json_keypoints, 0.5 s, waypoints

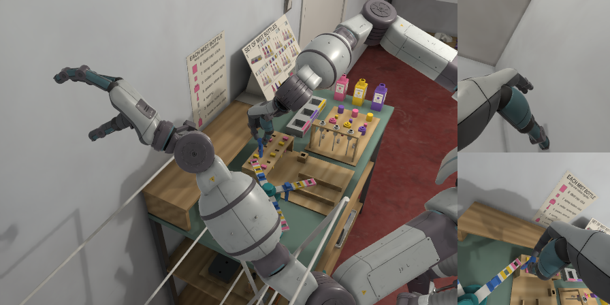R 724 143 307, -1 -1 -100, 95 -32 -1, 5, tips 21 41 152, 24 78 154, 9 56 79. L 866 667 702, 91 37 -18, -20 0 -98, 119, tips 21 14 152, 30 -130 154, 6 -130 154. Camera 232 1080 1158, 42 -63 -65, -85 -53 -4
{"right": {"points": [725.4, 143.6, 426.9, 711.7, 147.1, 307.1, 735.7, 138.8, 306.8], "thumb": [21.0, 41.0, 152.4], "index": [23.5, 77.6, 154.1], "middle": [9.0, 55.9, 78.9]}, "left": {"points": [756.9, 622.2, 724.1, 852.4, 667.0, 634.0, 879.6, 667.3, 770.3], "thumb": [21.4, 13.5, 151.9], "index": [29.9, -129.6, 153.6], "middle": [5.8, -130.2, 154.5]}}

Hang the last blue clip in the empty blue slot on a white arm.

{"right": {"points": [693.1, 285.7, 433.9, 683.1, 291.3, 314.1, 698.9, 279.1, 313.8], "thumb": [22.0, 48.7, 150.3], "index": [24.4, 69.5, 151.9], "middle": [9.0, 56.0, 79.0]}, "left": {"points": [756.4, 622.1, 723.6, 852.0, 666.7, 633.5, 879.2, 667.0, 769.8], "index": [30.0, -129.6, 153.6], "middle": [5.8, -130.1, 154.5]}}
